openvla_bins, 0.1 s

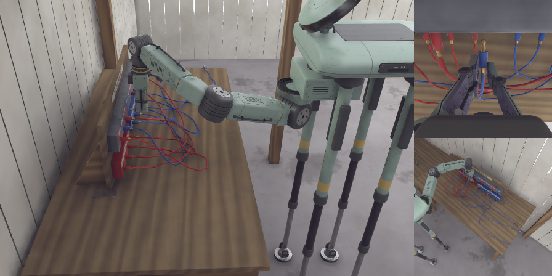R -250 -121 1539, -7 83 55, -5 -56 83, 12. Base. Camera 938, 1 -83 -56

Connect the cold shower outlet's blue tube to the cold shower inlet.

126 128 128 128 127 128 1 128 128 128
